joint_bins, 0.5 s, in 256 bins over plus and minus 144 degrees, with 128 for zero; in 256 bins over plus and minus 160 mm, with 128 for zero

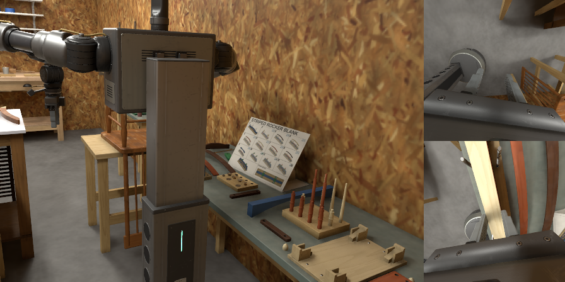R joints 83 41 -112 98 -62 -12 -35, 509 -314 168, 8 0 -100, 0 -100 0, 31. L joints 102 45 -115 118 -72 0 52, 452 311 289, 0 0 -100, 95 -32 0, 48. Torso joints 897. Base. Camera -1185 491 667, 83 -49 -27, -49 -87 5

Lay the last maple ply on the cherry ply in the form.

124 127 127 124 132 126 125 0 128 128 128 128 128 128 128 111 128 128 128 128
